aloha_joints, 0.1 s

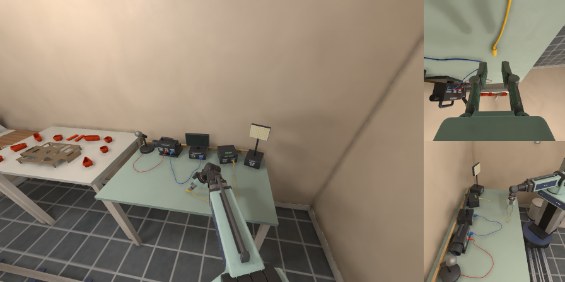R joints 18 84 25 2 33 -67 -68, 610 -67 67, 45 38 -81, -65 76 0, 28. Torso joints 611. Base. Camera 31 126 819, 71 -41 -57, -50 -86 0
[0.322, 1.468, 0.025, 0.002, 0.576, -1.176, -1.184, 0.29, 0.611, 0.000, 0.000, 0.000]

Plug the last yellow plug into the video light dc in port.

[0.322, 1.464, 0.024, 0.002, 0.578, -1.175, -1.185, 0.29, 0.611, 0.000, 0.000, 0.000]
